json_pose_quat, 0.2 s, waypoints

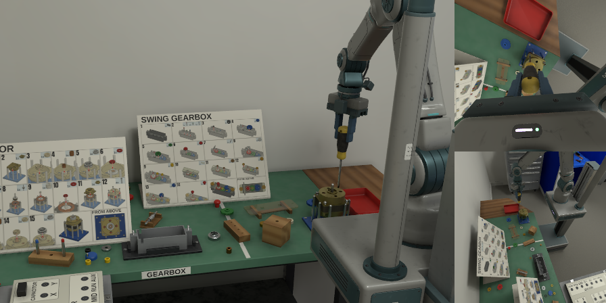R 482 9 275, -4 4 -100, -86 -51 1, 31. Base. Camera -1018 715 846, 91 -21 -36, -22 -97 2
{"arm": {"position": [0.482, 0.009, 0.275], "rotation": [0.007, -0.870, 0.493, 0.025], "gripper": 0.031}, "base": [0.000, 0.000, 0.000]}

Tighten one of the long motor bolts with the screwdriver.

{"arm": {"position": [0.481, 0.010, 0.296], "rotation": [0.004, -0.906, 0.422, 0.025], "gripper": 0.022}}
